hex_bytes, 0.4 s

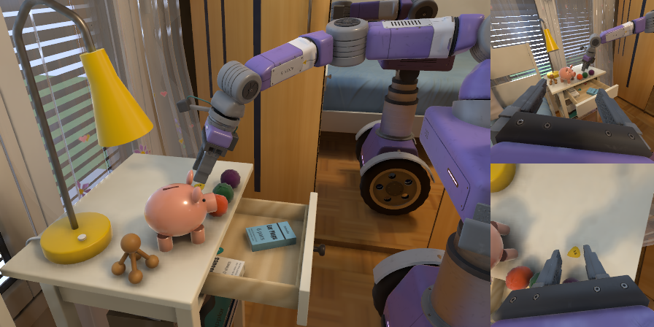R -110 386 701, -42 90 -5, -16 -2 99, 43. L 243 231 293, -77 7 64, 62 33 71, 94. Camera 516, -1 46 89, 100 2 0

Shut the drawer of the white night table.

6355F557A7A482A8ABF85800800800800800800000
